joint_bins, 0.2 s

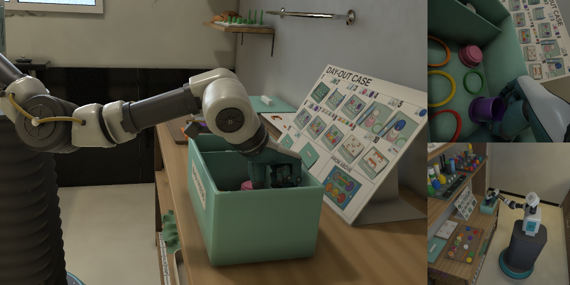R joints 48 33 65 43 -74 -57, 634 -487 850, 19 -27 -94, 80 60 -1, 29, tips 15 16 124, 16 74 125, 7 46 63, -10 43 56, -22 42 51. Torso joints 274. Base. Camera 354 -1047 1186, 25 91 -34, 97 -25 4

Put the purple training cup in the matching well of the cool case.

128 128 128 128 128 128 37 127 117 131 127 138 131 128 128 128 128 128 128 128 128 128 128 128 128 128
